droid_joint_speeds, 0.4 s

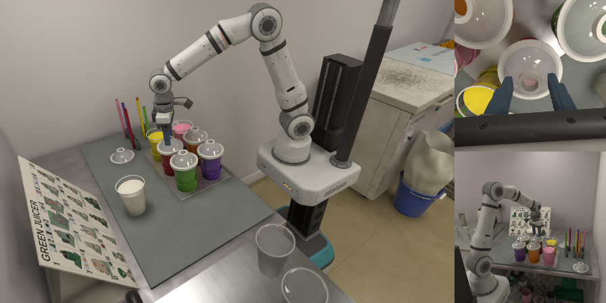R joints 23 19 104 0 57 7, 520 -191 176, 0 0 -100, 50 87 0, 46. Torso joints 482. Base. Camera 803 656 757, -43 -68 -59, -84 54 1

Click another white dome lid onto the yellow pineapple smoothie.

[0.00, -0.03, -0.09, 0.00, 0.13, -0.03, 0.58, 0.000, 0.000, 0.000, 0.000]
